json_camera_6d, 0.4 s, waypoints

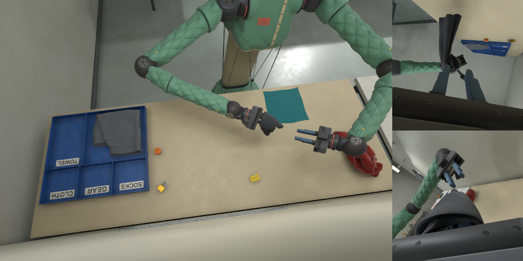R 372 -28 997, 92 36 -14, -31 91 29, 4. L 479 20 961, -83 -22 52, -43 84 -33, 30. Base. Camera 1237, -2 -37 -93
{"right": {"position": [0.372, -0.028, 0.997], "rotation": [-0.230, 0.222, -0.948, -0.310, 0.906, 0.288], "gripper": 0.004}, "left": {"position": [0.479, 0.020, 0.961], "rotation": [0.366, 0.492, 0.790, -0.425, 0.843, -0.329], "gripper": 0.030}, "base": [0.000, 0.000, 0.000]}

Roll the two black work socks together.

{"right": {"position": [0.372, -0.027, 0.995], "rotation": [-0.256, 0.263, -0.930, -0.303, 0.892, 0.336], "gripper": 0.004}, "left": {"position": [0.479, 0.020, 0.961], "rotation": [0.366, 0.492, 0.790, -0.425, 0.843, -0.329], "gripper": 0.030}, "base": [0.000, 0.000, 0.000]}
